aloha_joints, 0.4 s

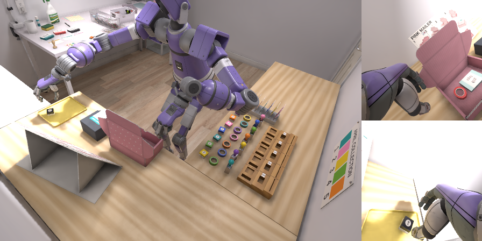R joints 79 49 -52 80 28 -63 57, 657 -374 105, 14 -7 -99, 88 -44 16, 50, tips 15 14 125, 24 79 126, 6 79 125, -10 40 66. L joints 48 63 -13 128 52 -80 36, 475 281 195, 5 -1 -100, -100 8 -5, 31, tips 15 -24 124, 24 -70 125, 7 -70 125, -10 -40 66. Torso joints 422. Base. Camera 932 670 838, -60 -41 -69, -63 77 9
[0.839, 1.107, -0.230, 2.234, 0.903, -1.400, 0.629, 0.33, 0.015, -0.024, 0.124, 0.024, -0.070, 0.125, 0.007, -0.070, 0.125, -0.010, -0.040, 0.066, 1.373, 0.853, -0.913, 1.392, 0.487, -1.106, 1.003, 0.52, 0.015, 0.014, 0.125, 0.024, 0.079, 0.126, 0.006, 0.079, 0.125, -0.010, 0.040, 0.066, 0.422, 0.000, 0.000, 0.000]

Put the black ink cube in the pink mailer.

[0.841, 1.105, -0.231, 2.233, 0.903, -1.401, 0.629, 0.33, 0.016, -0.023, 0.124, 0.024, -0.070, 0.125, 0.007, -0.070, 0.125, -0.010, -0.040, 0.066, 1.392, 0.782, -0.920, 1.234, 0.534, -1.072, 0.929, 0.52, 0.015, 0.014, 0.125, 0.024, 0.078, 0.126, 0.006, 0.080, 0.125, -0.010, 0.040, 0.066, 0.422, 0.000, 0.000, 0.000]
